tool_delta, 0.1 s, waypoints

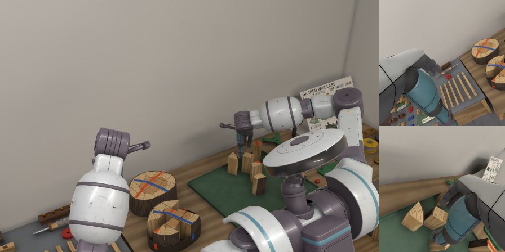R 256 1196 1763, 2 100 1, 36 -2 93, 68, tips 21 14 153, 30 102 154, 6 102 154. L -253 853 1063, 0 100 0, 52 0 -85, 119, tips 21 14 152, 30 -130 154, 6 -130 154. Base. Camera 1368, -1 52 86, 100 1 0

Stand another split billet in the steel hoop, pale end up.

R492536505499501501499t500500500i500500500m500500500 L500500500500500500500 B500500501
